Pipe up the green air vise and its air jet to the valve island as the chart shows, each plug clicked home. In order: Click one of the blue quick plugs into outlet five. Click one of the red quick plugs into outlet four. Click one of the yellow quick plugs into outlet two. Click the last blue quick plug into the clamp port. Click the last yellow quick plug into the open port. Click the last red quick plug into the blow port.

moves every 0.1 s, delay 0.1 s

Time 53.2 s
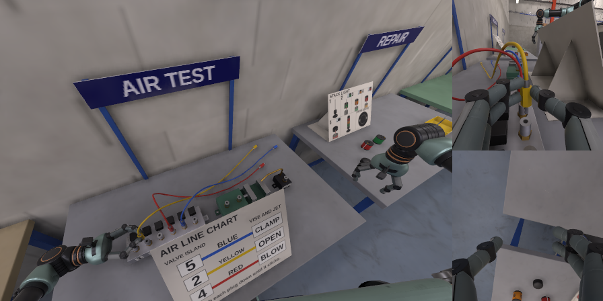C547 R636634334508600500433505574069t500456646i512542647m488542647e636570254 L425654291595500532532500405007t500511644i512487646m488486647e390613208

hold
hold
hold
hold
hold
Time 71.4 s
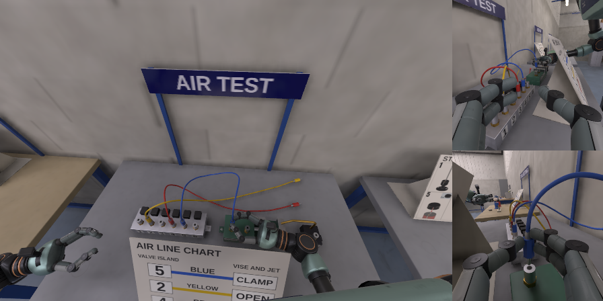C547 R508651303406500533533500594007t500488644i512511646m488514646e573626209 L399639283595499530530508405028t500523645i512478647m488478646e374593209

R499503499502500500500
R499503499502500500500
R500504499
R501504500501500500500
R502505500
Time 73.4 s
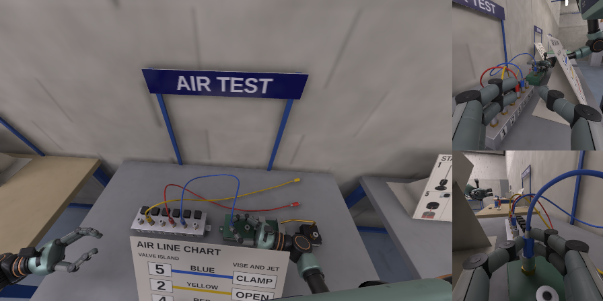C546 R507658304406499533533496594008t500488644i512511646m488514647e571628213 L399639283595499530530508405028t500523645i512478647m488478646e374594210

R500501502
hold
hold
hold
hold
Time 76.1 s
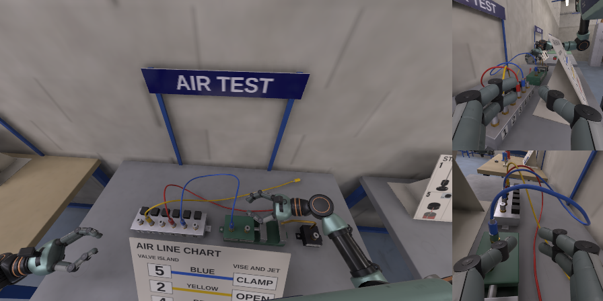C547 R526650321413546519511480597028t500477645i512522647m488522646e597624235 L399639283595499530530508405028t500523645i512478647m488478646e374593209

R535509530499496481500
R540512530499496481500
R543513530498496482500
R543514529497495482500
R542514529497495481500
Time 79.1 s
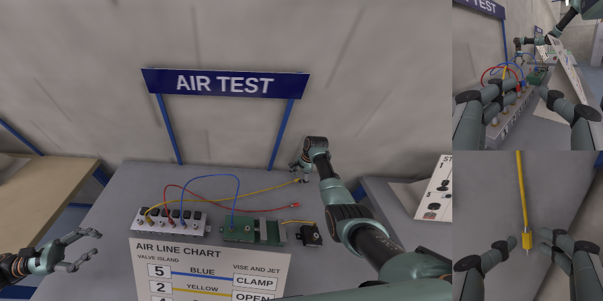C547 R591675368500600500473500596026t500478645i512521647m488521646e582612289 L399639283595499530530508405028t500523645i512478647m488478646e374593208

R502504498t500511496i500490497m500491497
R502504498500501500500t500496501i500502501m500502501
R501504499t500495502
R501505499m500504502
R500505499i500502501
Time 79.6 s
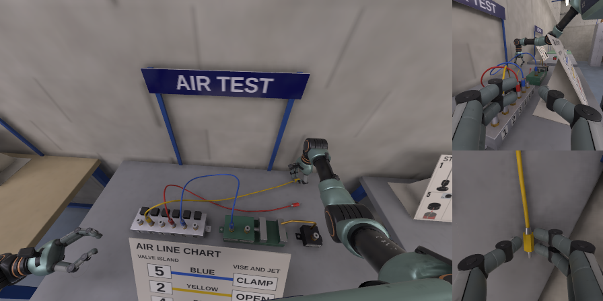C547 R591678368500600500474500597020t500481645i512518646m488518646e582612289 L399639283595499530530508405028t500523645i512478647m488478646e374593208

R500505499
R500504499
R501503499
R501503499
R501503499
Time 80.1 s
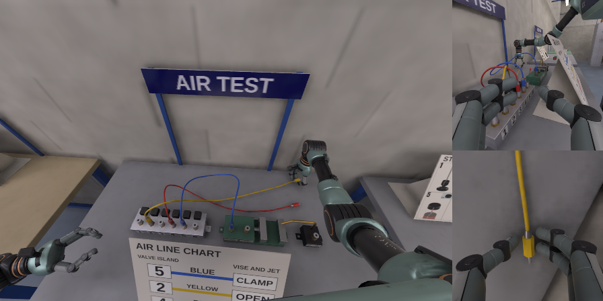C547 R591681368500600500474500597023t500480645i512519647m488519646e582612289 L399639283595499530530508405028t500523645i512478647m488478646e374593208

R501499499
hold
hold
hold
hold
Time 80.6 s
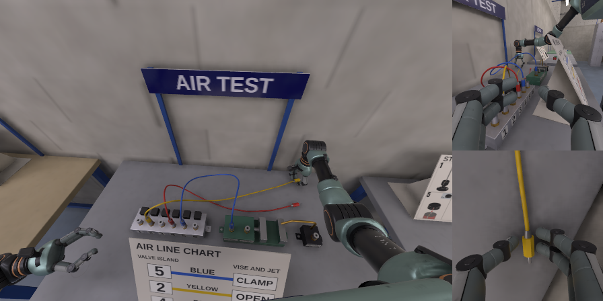C547 R591681368500600500474500597023t500479645i512519647m488519646e582612289 L399639283595499530530508405028t500523645i512478647m488478646e374593208

hold
Rt500504500i500496500m500496500
Rt500505500i500495500
Rt500505500i500495500m500495500
Rt500505500i500495500m500495500
Rt500505500i500495500m500495500
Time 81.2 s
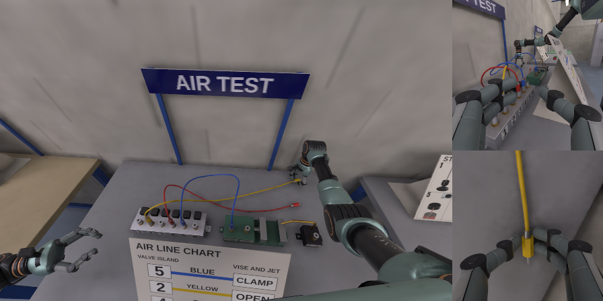C547 R591681368500600500474500597013t500484646i512514647m488515647e582612289 L399639283595499530530508405028t500523645i512478647m488478646e374593208

Rt500499500i500494500m500501500
R500500499t500502499i500499499m500498499
Rt500513494i500491496m500489496
Rt500524488i500484492m500482492
hold
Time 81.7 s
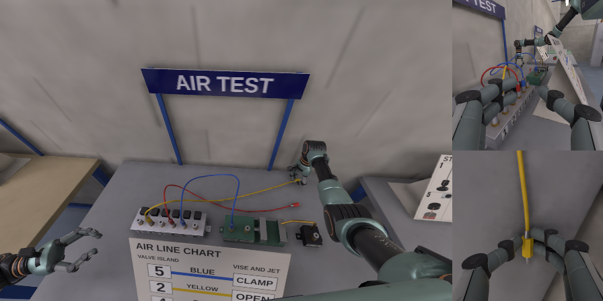C547 R591681368500600500474500597009t500487645i512511646m488513646e582612289 L399639283595499530530508405028t500523645i512478647m488478646e374593208

Ri500483492m500482492
Rt500522489
hold
Ri500482492m500481492
Rt500523488i500482491m500481491
R501497499t500524487i500481491m500480491
R500487499500500501500
R498478497500501502500t500525486i500480490m500479490
R493477492501502507500
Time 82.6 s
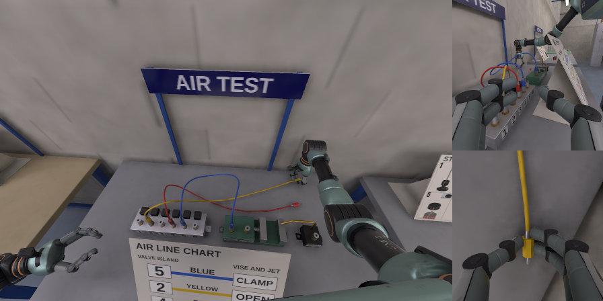C547 R591677368499600500474499597008t500487645i512511646m488513646e583613288 L399639283595499530530508405028t500523645i512478647m488478646e374593208

R486482487501504512500t500526486m500478490
R480487482501505517500t500527484i500478489m500477489
R477491478500505519500t500528483i500477488m500476488
R476493476500504520500
R474492475501504520500
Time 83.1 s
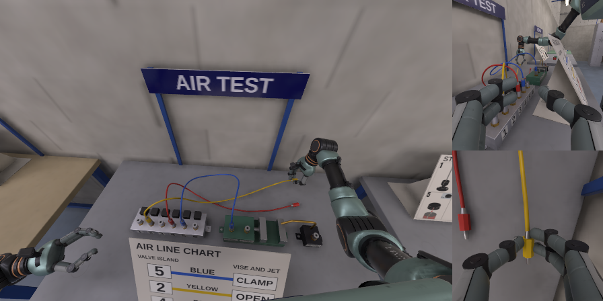C547 R581670360474597502482493598008t500488644i512511646m488513646e591617277 L399639283595499530530508405028t500523645i512478647m488478646e374593208

R473491474501505520500
R472489472501506520500
R472488471502506520500
R472487472503507520500
R470486471502507520500
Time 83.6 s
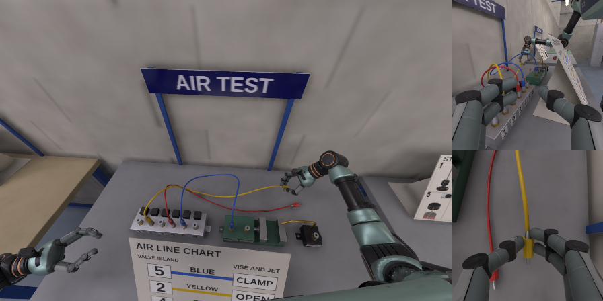C547 R565664346444582509496486599008t500488644i512511646m488513646e602619259 L399639283595499530530508405028t500523645i512478647m488478646e374593208

R471486472502507519500
R472487474503506519500
R473487475503506520500
R474488475503507520500
R475490475502507519500
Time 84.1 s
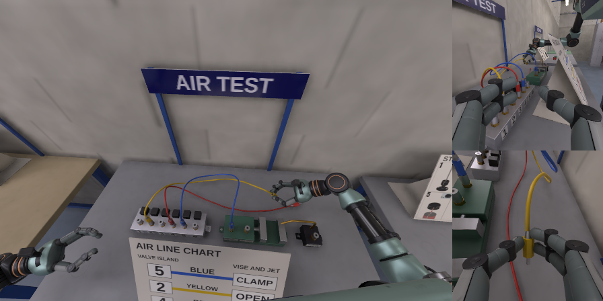C547 R549657332421557521514483598008t500488644i512511646m488513646e609616240 L399639283595499530530508405028t500523645i512478647m488478646e374593208

R474491472502506519500
R473490469501506520500
R473490467501506519500
R472489465500506519500
R472488464500507519500
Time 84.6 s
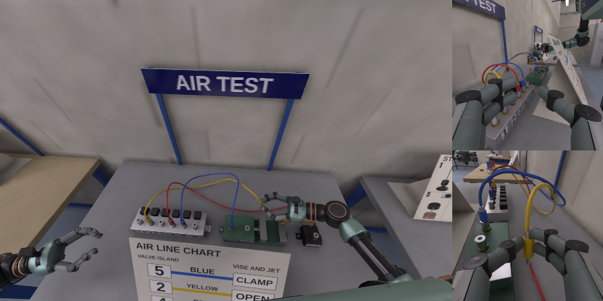C547 R535651317409527532531489595008t500488644i512511646m488513646e605617221 L399639283595499530530508405028t500523645i512478647m488478646e374593208

R475487465500508518500
R479491469501507516500
R484497475501506513500
R491507485500504508500
R497515493500502504500
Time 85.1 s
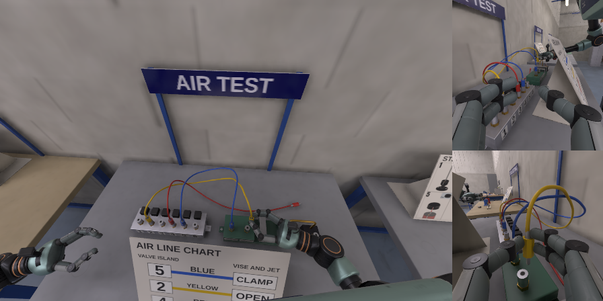C547 R523647302410502544544499590008t500488644i512511646m488513646e591618204 L399639283595499530530508405028t500523645i512478647m488478646e374593209

R500512498
hold
hold
hold
hold
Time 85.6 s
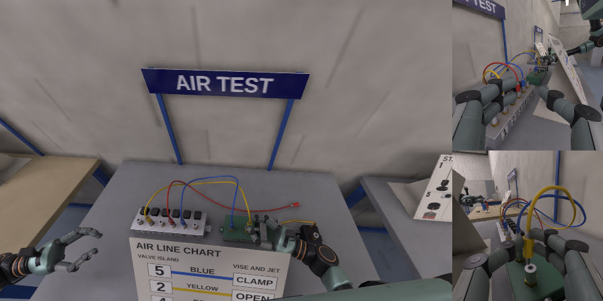C547 R523651301411500545545500589008t500488644i512511646m488513646e588619203 L399639283595499530530508405028t500523645i512478647m488478646e374593209

R500500500
R499502501502500500500
R499504502504500499500
R499504502504500499500
R500504501503500499500
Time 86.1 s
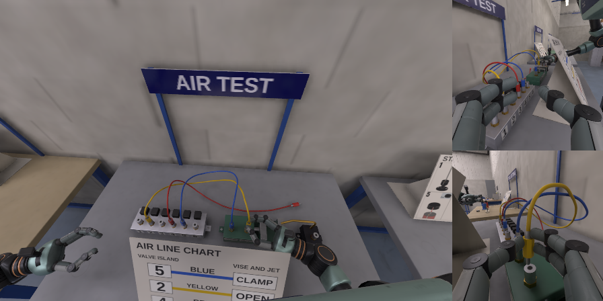C547 R522652302411499545545496589008t500488644i512511646m488513646e587620204 L399639283595499530530508405028t500523645i512478647m488478646e374593209

R500504500
R501505499501500500500
R502505499
R502505499
R502505499
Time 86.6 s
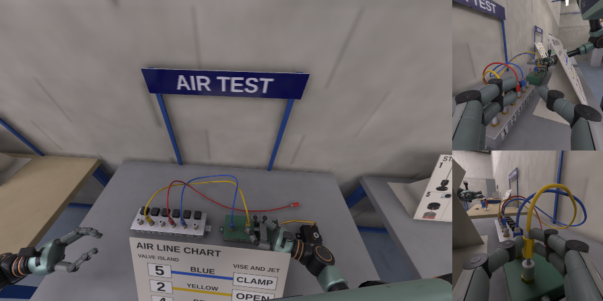C547 R522655302411499545545494589008t500488644i512511646m488513646e585621205 L399639283595499530530508405028t500523645i512478647m488478646e374593209

R502506499
R502507499
R502508499
R501508500499500499500
R501509500
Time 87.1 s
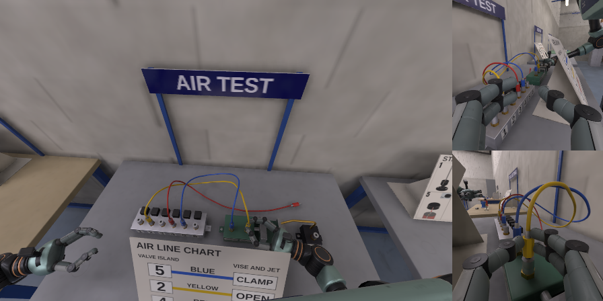C547 R522657302411498545545494589008t500488644i512511646m488513646e584622206 L399639283595499530530508405028t500523645i512478647m488478646e374593209

R502510499499500498500
R502512499
R501512500499500498500
R501513500498501497500
R501515500
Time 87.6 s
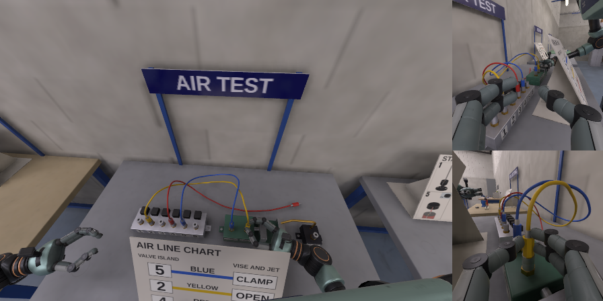C546 R522659302411498545545493589008t500488644i512512646m488513646e584622207 L399639283595499530530508405028t500523645i512478647m488478646e374594209

R501517500
R501500502500500500500
hold
R500501502
hold
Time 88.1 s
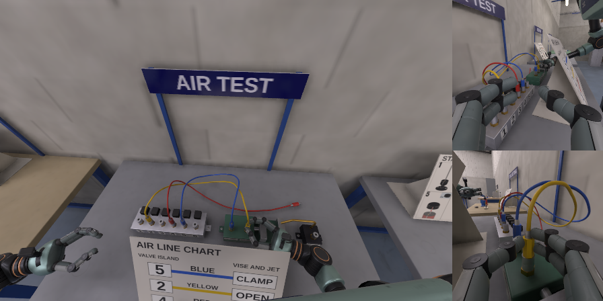C547 R522658302411498545545493589008t500488644i512512646m488513646e584622206 L399639283595499530530508405028t500523645i512478647m488478646e374593209

hold
hold
R500498502
R500496501
R500496501
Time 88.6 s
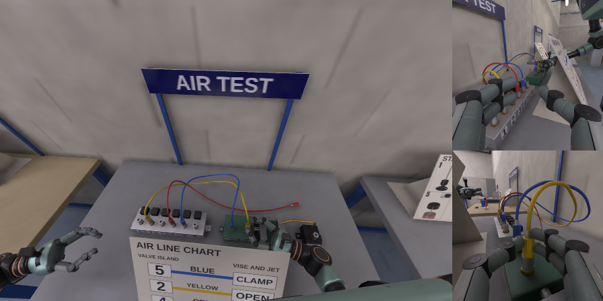C547 R522658302411499545545493589007t500488644i512512646m488513646e584622206 L399639283595499530530508405028t500523645i512478647m488478646e374593209

hold
R500496501
hold
Rt500527485i500477489
R500498501t500519490i500485492m500483492
R500499502t500503498i500499498m500497498
Rt500491501i500509500m500507500
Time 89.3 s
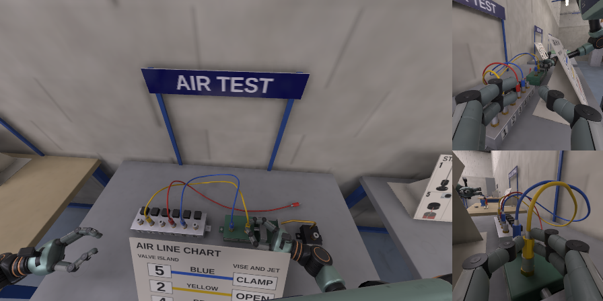C547 R522658302411499545545493589009t500487644i512512646m488514646e584622206 L399639283595499530530508405028t500523645i512478647m488478646e374593209

R502498500500500500500t500489502i500511501m500509501
R510496496500500499500t500489502i500511501m500509500
R518494491499499498500t500494501i500505501m500505500
R517494490499496494500t500499500i500501500m500501500
R510495493498494489500
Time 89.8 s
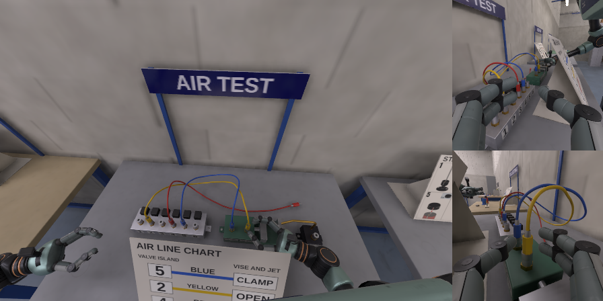C547 R527656300410503543543492590030t500476646i512523647m488523646e592618205 L399639283595499530530508405028t500523645i512478647m488478646e374593209

R504497497498493485500
R501499502498493483500
R501501507499494482500
R503501511499494481500
R505500516500495482500
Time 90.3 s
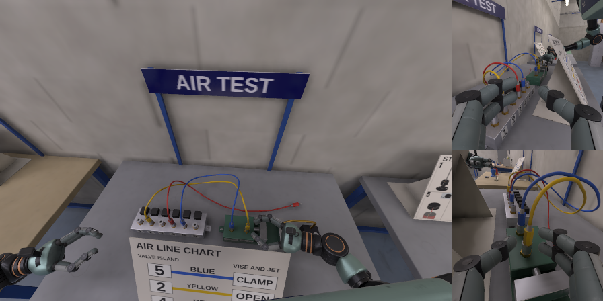C547 R528657301411533531528484595029t500476646i512523647m488522647e602614210 L399639283595499530530508405028t500523645i512478647m488478646e374593209

R507498521500496482500
R510498526499497481500
R513498529498498480500
R516499531497498480500
R517499530496498481500
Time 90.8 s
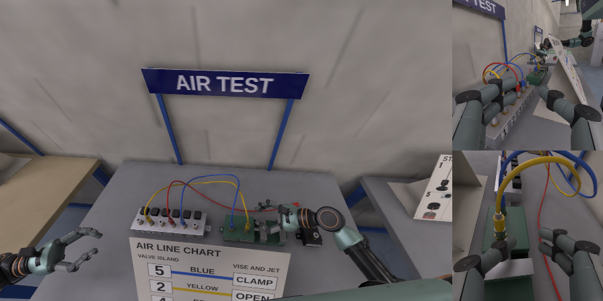C547 R534657315426562525515479597029t500476646i512523647m488522647e603619225 L399639283595499530530508405028t500523645i512478647m488478646e374593208

R519498528496498481500
R519498524496498482500
R520499521495497482500
R521501518495495482500
R525503515496494481500
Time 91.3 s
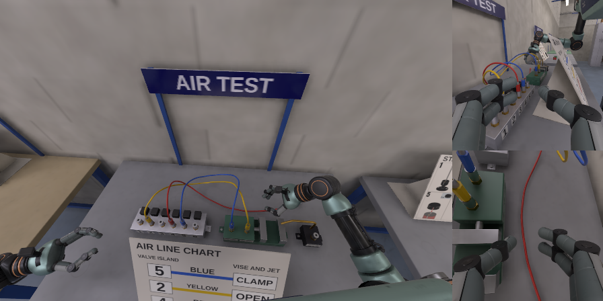C547 R545657328449585516503484599029t500477646i512522647m488522647e595625244 L399639283595499530530508405028t500523645i512478647m488478646e374593208

R528506513496494481500
R533510510497494482500
R537512509497494482500
R542515508497494482500
R543517507496495482500
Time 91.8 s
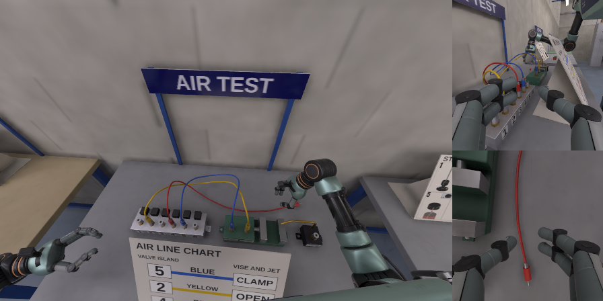C547 R564663333478597506488492599029t500477646i512522647m488522647e591626254 L399639283595499530530508405028t500523645i512478647m488478646e374593208

R540518504497495484500
R533519502497496487500
R523520500498497490500
R513518499499498494500
R506512499
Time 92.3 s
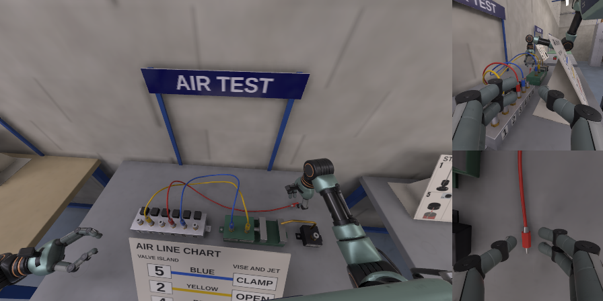C547 R579674335499600500481500598029t500477646i512522647m488522647e590626257 L399639283595499530530508405028t500523645i512478647m488478646e374593208

hold
hold
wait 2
Rt500503500i500497500m500497500
R501501498500501500500t500507498i500495499m500495499
R501503498t500503500i500497500m500498500
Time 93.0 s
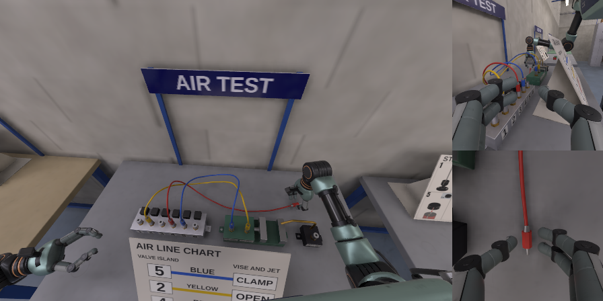C547 R579675335500600500481500598024t500479645i512520646m488520647e589626256 L399639283595499530530508405028t500523645i512478647m488478646e374593208

R501504498500501500500t500507498i500495499m500494499
R501504498t500499501i500500501m500500501
R501504499t500498501
R500505499m500502500
R500505499i500501500
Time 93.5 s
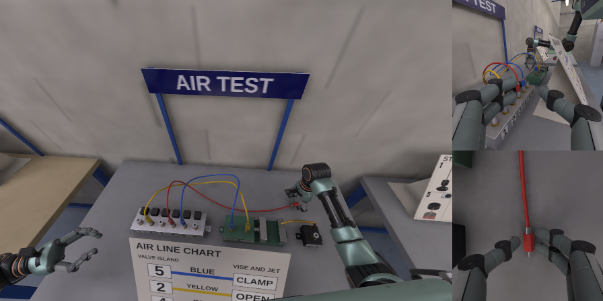C547 R579678334500600500482500598021t500481645i512519647m488518647e588626256 L399639283595499530530508405028t500523645i512478647m488478646e374593208

R501505499
R501504499
R501504499
R501503499
R501503499
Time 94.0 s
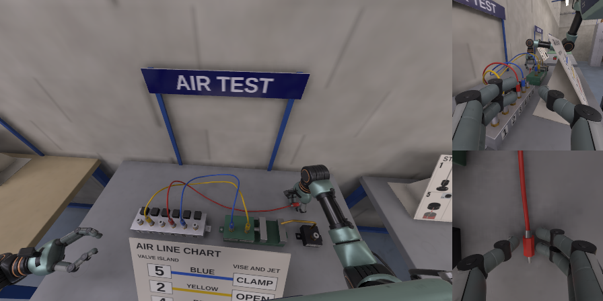C547 R579680334500600500482500598022t500480646i512519647m488519646e588627255 L399639283595499530530508405028t500523645i512478647m488478646e374593208

R500503499
R500503499
R501499499
hold
hold
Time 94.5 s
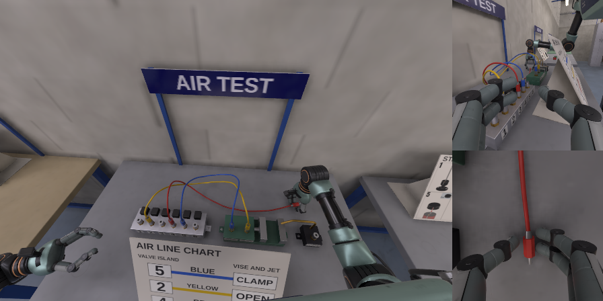C547 R580681334500600500482500598022t500480646i512519647m488519646e588627256 L399639283595499530530508405028t500523645i512478647m488478646e374593208

hold
hold
hold
Rt500505500i500495500m500496500
hold
Rt500506500i500495500m500496500
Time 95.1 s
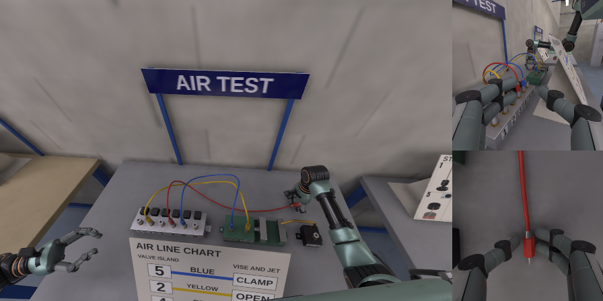C547 R580681334500600500482500598016t500483646i512516647m488516646e588627255 L399639283595499530530508405028t500523645i512478647m488478646e374593208

Rt500505500i500495500m500496500
Rt500501500i500495500m500499500
Ri500495500m500501500
Rt500507497i500496498m500495498
Rt500520491i500488494m500486494
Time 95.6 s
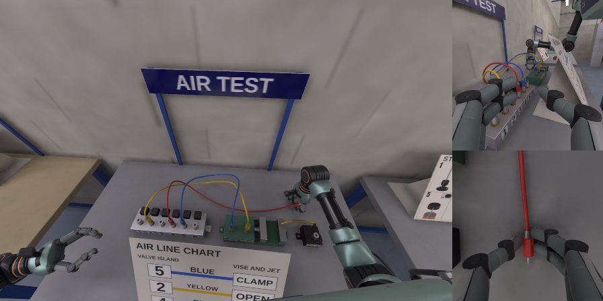C547 R580680334500600500482500598012t500485646i512512647m488515647e588627255 L399639283595499530530508405028t500523645i512478647m488478646e374593208

Rt500524488i500484492m500482493
hold
hold
Rm500482493
Rt500522488i500483492m500482492
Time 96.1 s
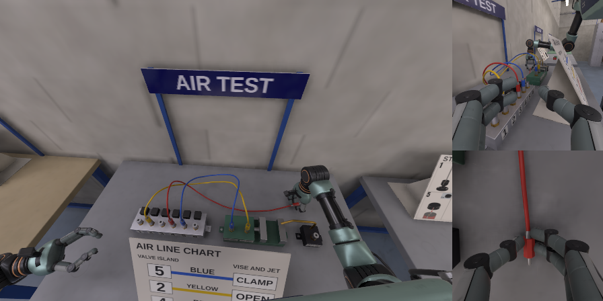C547 R580681334500600500482500598008t500488645i512512646m488515646e588627255 L399639283595499530530508405028t500523645i512478647m488478646e374593208

hold
Rt500523488i500482492m500481492
Rt500523487i500482491
Rt500524487i500481491m500480491
R501490499
R501479499500500501500t500525486i500480491m500479491
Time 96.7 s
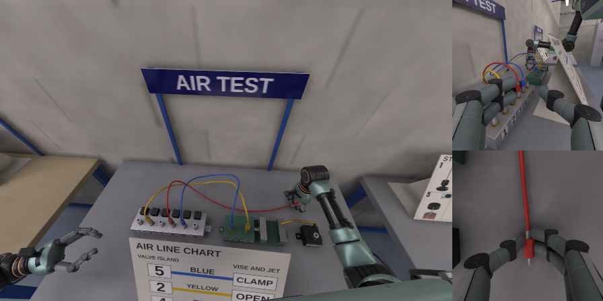C547 R580679334500600500482500598008t500488645i512512646m488515646e588627255 L399639283595499530530508405028t500523645i512478647m488478646e374593208

R505475497499500506500i500480490m500479490
R508478492498500511500t500526485i500479490m500478490
R512482488497500515500t500529483i500477489m500476489
R512485486496500518500
R512485485495501519500
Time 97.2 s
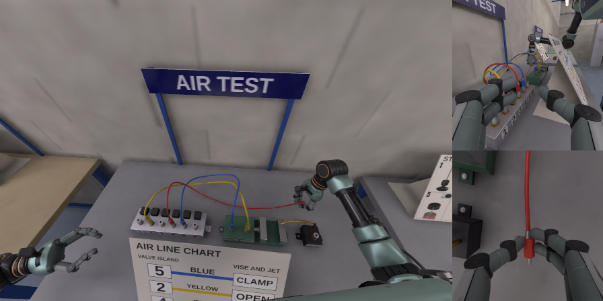C547 R583669330480598496482500598008t500489645i512512646m488515646e606617254 L399639283595499530530508405028t500523645i512478647m488478646e374593208

R511483485495502519500t500528483i500477488
R510482485495502519500
R510481485495503520500
R510481485497504519500
R511481485498504519500
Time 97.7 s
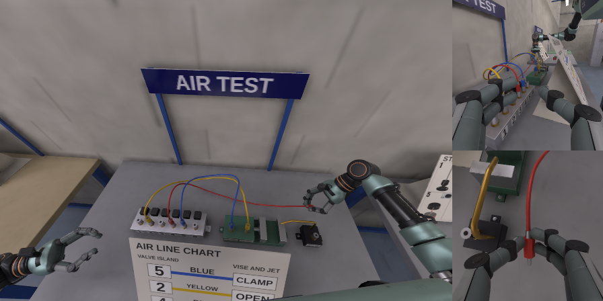C547 R587659322448585490486503599007t500489644i512512646m488515646e624600249 L399639283595499530530508405028t500523645i512478647m488478646e374593208

R511483484498504520500
R510484483499504520500
R508486483501505519500
R507487483501505519500
R505489482501506519500
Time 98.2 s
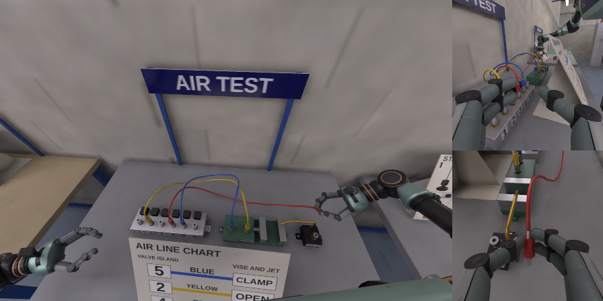C547 R592651314422562495493500600007t500489644i512512646m488515646e633584244 L399639283595499530530508405028t500523645i512478647m488478646e374593208

R502490481501507519500
R500493481501508518500
R498495482501508517500
R497496483501508518500
R495497482501508519500
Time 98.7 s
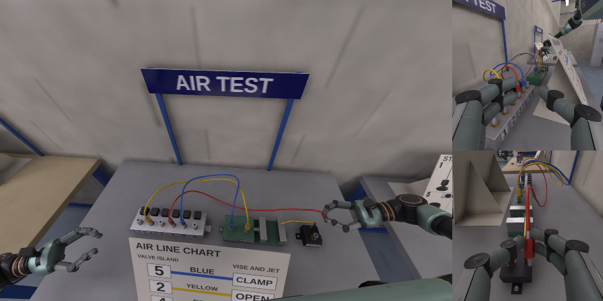C547 R591647306406534508508498600007t500489644i512512646m488515646e635579239 L399639283595499530530508405028t500523645i512478647m488478646e374593208

R494500482502508518500
R493502482502507518500
R494507483502506517500
R494511486502504514500
R495516491501503509500
